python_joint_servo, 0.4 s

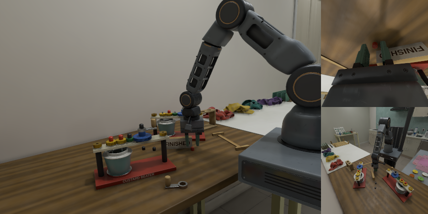R joints -4 38 116 -1 26 -127, 461 26 41, 0 0 -100, 75 66 0, 31. Torso joints 576. Base. Camera -54 691 365, 71 -68 -19, -70 -71 -6
arm.servo_j([-0.067, 0.658, 2.024, -0.011, 0.457, -2.213])
arm.gripper.move(0.031)
torso.move(0.576)
base.move(0.000, 0.000, 0.000)

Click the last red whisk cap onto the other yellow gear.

arm.servo_j([-0.066, 0.725, 2.007, -0.013, 0.408, -2.213])
